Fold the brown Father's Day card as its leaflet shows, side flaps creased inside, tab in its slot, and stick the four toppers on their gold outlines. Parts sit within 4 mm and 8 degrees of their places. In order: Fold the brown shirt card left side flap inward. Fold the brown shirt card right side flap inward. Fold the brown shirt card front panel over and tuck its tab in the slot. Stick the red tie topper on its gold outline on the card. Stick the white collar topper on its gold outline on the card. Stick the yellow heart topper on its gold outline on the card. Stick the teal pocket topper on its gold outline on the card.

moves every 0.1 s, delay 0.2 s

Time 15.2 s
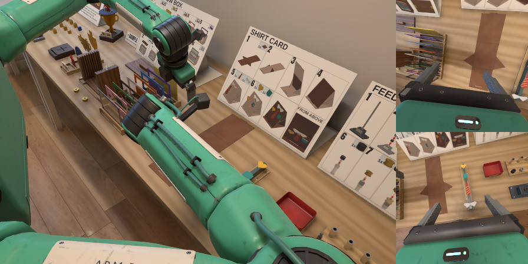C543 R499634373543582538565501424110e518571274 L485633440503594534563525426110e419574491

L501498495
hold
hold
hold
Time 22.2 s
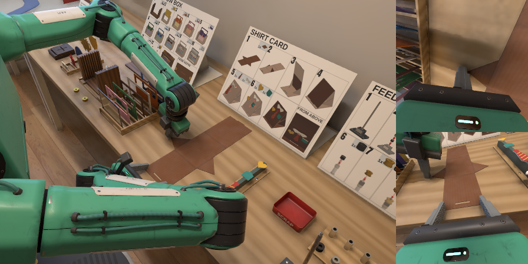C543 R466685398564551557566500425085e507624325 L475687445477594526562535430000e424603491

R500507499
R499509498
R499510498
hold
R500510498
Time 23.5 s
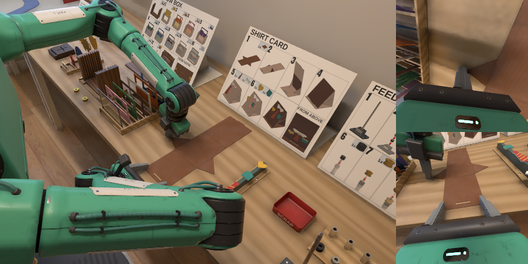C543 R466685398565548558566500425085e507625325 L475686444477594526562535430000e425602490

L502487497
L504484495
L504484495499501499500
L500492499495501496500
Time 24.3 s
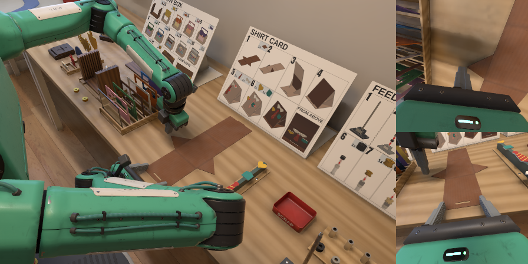C543 R466685398566548558566500425085e507625325 L475682444486598516564521427000e417601496

hold
hold
hold
L502499497
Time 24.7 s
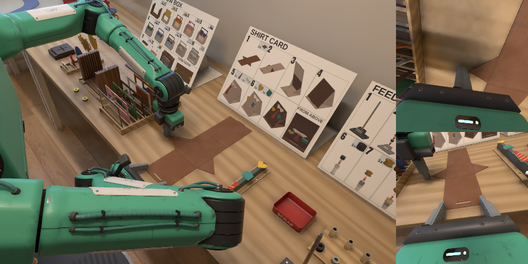C543 R466685398566548558566500425085e507625325 L474687445491599509565512425000e412603498

L504499495500500499500
L505496495498500498500
L504492496496500496500
L505486495494500495500
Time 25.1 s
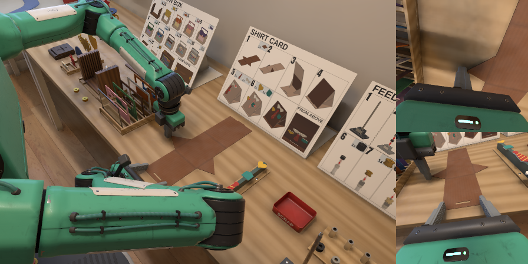C543 R466685398566548558566500425085e507625325 L475686444492599509565512425000e413603498

L507482492493500494500
L510481488
L513483485
L516487482
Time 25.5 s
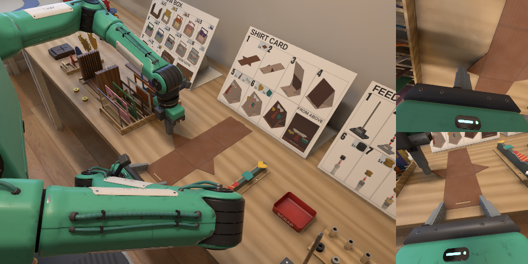C543 R466685398566548558566500425085e507625325 L477680441499600500566501425000e410602500

L517493481e521497488
L517501481e521500487
L518507482
L516514484
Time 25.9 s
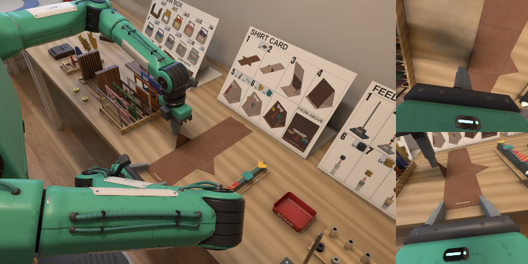C543 R466685398565548558566500425085e507625325 L483676435499600500566500425000e416601497

L512517487
L507517491
L504514495
L502508497
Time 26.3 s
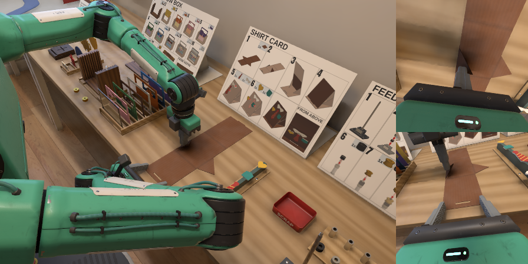C543 R466685398565548558566500425085e507625325 L489683428499600500566501425000e424605490

hold
hold
hold
hold
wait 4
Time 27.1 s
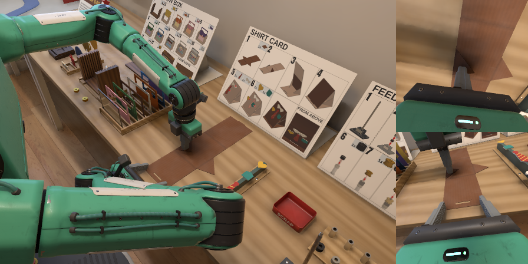C543 R466685398566548558566500425085e507625325 L490685428500600500566500425000e425606489

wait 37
L501487499499500500500
L503476496498500499500
L513477485496500496500
L522488473494500494500e512501490
L529495464492500493500e516506485
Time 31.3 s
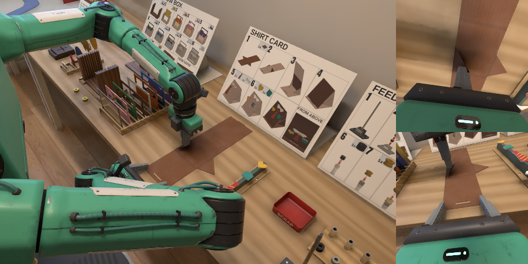C543 R466685398566548558566500425085e507625325 L492678425502600497566496425000e425604490

L532497461490500492500e516510483
L533497461490500491500e516511482
L532498462490500491500e516511481
L528503466491500492500e513514482
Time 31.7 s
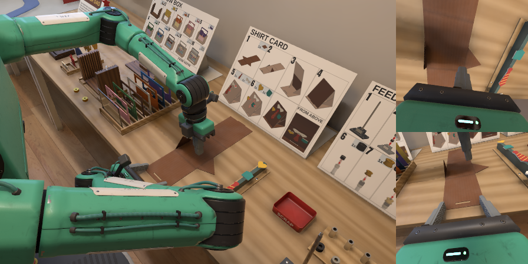C543 R466685398565548558566500425085e507625325 L505676410513598484565480426000e432607483

L523509472493500493500
L513520483496500496500
L505528494498500498500
L501524499
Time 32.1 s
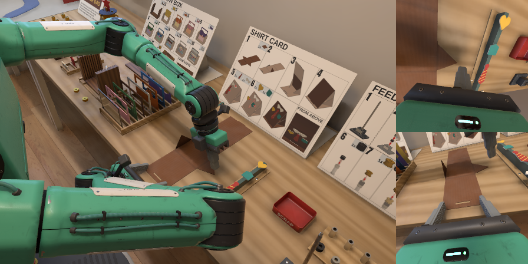C543 R466685398565548558566500425085e507625325 L515680398521594475562467429000e437613476

L500514500
hold
hold
L498501502
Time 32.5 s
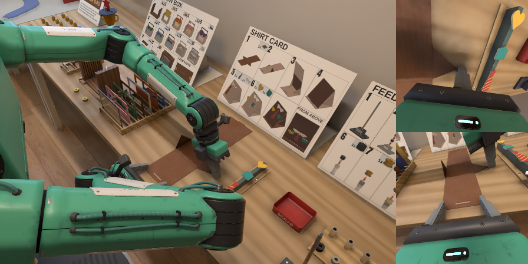C543 R466685398566548558566500425085e507625325 L515686398522594474562466429000e436617475

L497500504
L497499504
L498497502
L498492502
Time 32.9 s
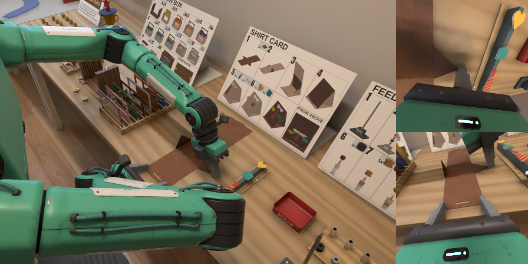C543 R466685398565548558566500425085e507625325 L514686399522594474562466429000e436617475

L497488503
L496485504
L495486505501500501500
L499493501505500504500
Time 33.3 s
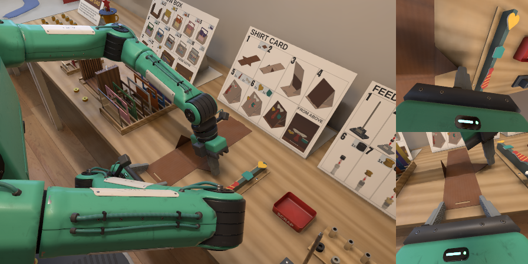C543 R466685398565548558566500425085e507625325 L514683399523594474562465429000e435615476

L504504495509500508500
L506515492511500510500
L505521494511500510500
L502514498508500507500
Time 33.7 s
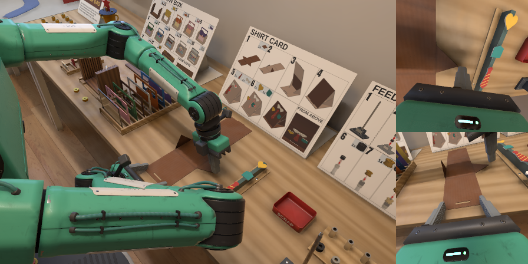C543 R466685398565548558566500425085e507625325 L515683398514598484564479426000e441612470

L500505499
Le502497498
hold
hold
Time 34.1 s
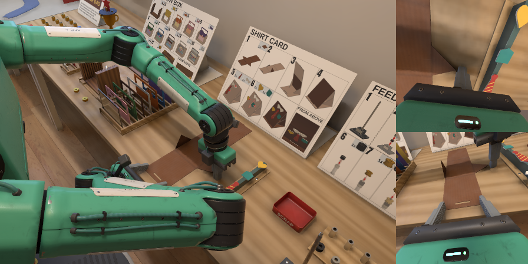C543 R466685398565548558566500425085e507625325 L515687398507599491565488425000e445613465

hold
hold
L500500501
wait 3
L497501503
L495500505
L495497506502500502500
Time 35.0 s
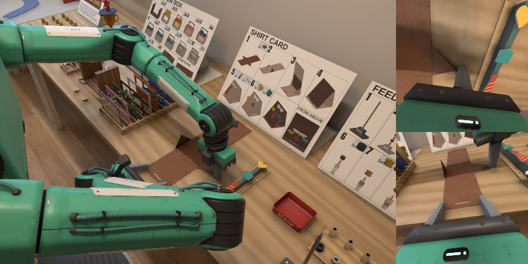C543 R466685398565548558566500425085e507625325 L515687398508599491565488425000e445612465

L497492505505500504500
L495488506507500506500
L493484508507500506500
L490483512
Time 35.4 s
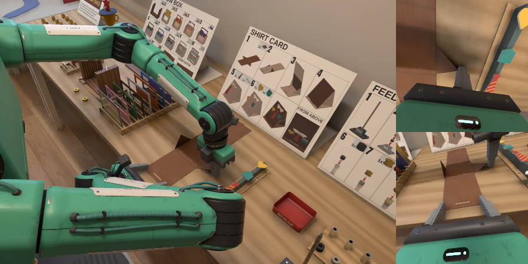C543 R466685398565548558566500425085e507625325 L514685399504600495565493425000e445610465

L487484515
L484488518
L484494519
L485500520e487497518
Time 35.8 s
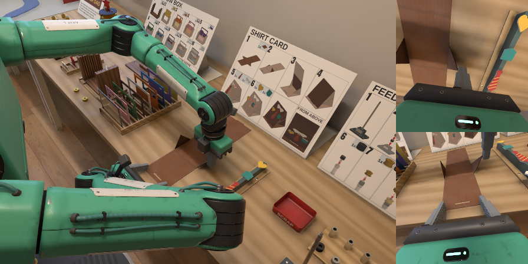C543 R466685398566548558566500425085e507625325 L509677405500600500566500425000e444605470

L485507521e487499517
L487513518
L489517513
L492517508
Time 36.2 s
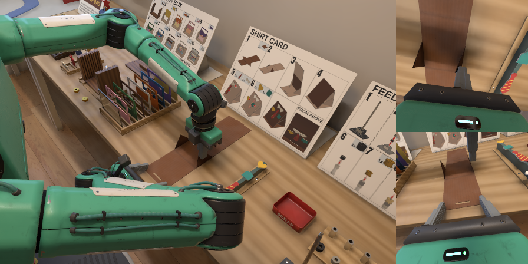C543 R466685398566548558566500425085e507625325 L503679413500600500566500425000e439604476

L495514505
L498508502
L499503501
hold
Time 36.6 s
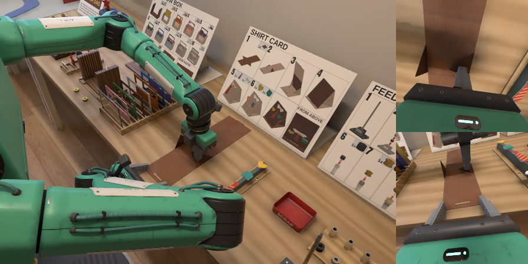C543 R466685398566548558566500425085e507625325 L500685416500600499566500425000e436607479

hold
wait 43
L500485500
L500468501500499500500
L504460505500496499500
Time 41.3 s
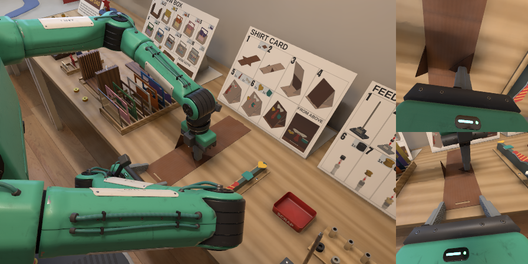C543 R466685398565548558566500425085e507625325 L500683416500600500566500425000e436606479

L508465512500490498500e498479507
L516479524500481496500e494486509
L523491534500472493500
L526499538500468492500
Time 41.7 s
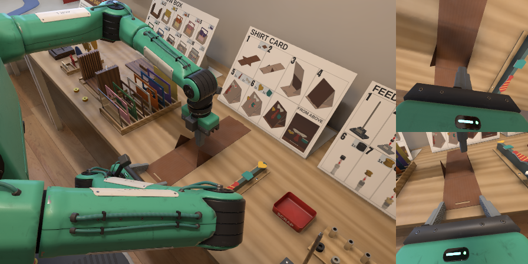C543 R466685398565548558566500425085e507625325 L503670420502600500573498432000e435600482

L526499539500468492500
L526499539500468492500
L526499539499467492500
L526500539500467492500
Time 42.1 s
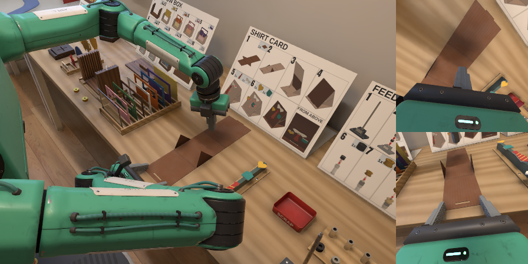C543 R466685398565548558566500425085e507625325 L513669436513599503595489471000e431599486

L526500539500468492500e501500499
L526499538500468491500
L527499539500468491500
L526501538500468492500
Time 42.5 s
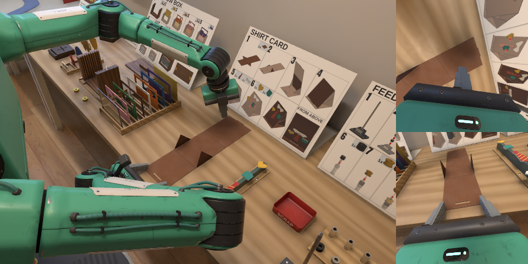C543 R466685398566548558566500425085e507625325 L524669453521597510596477518000e430601486

L525503537500469492500
L518512526501478494500
L510520514501488497500
L503515505
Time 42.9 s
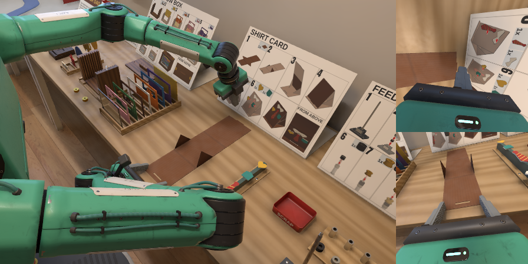C543 R466685398566548558566500425085e507625325 L535669469525595520575468558000e432602484

L501505501500499499500
hold
hold
hold
